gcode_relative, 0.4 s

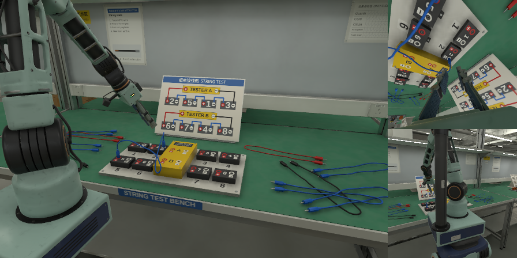R 515 31 1009, 44 -29 -85, 55 84 0, 28. Base. Camera -297 -491 1357, 86 35 -37, 38 -93 -1

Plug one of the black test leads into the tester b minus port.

G91 G1 X-32.9 Y52.2 Z36.2 A9.0 B14.6 C23.3 S28.2
